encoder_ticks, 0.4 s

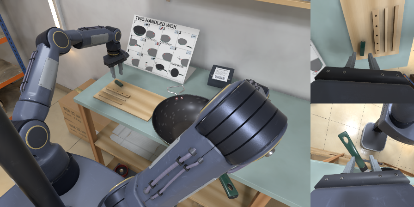R joints 24 14 13 103 -20 82 -21, 337 -322 169, -35 10 -93, -30 93 21, 44. L joints 13 56 10 49 -30 74 75, 637 319 78, 0 0 -100, -96 27 0, 36. Torso joints 529. Base. Camera -97 -351 746, 64 38 -67, 51 -86 0
2321,2211,2192,3215,1819,2982,1804,44,2193,2686,2167,2609,1711,2894,2903,36,529,0,0,2048

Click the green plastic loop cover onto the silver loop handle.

2254,2180,2225,3286,1643,2959,1743,61,2193,2686,2167,2609,1711,2894,2903,36,529,0,0,2048
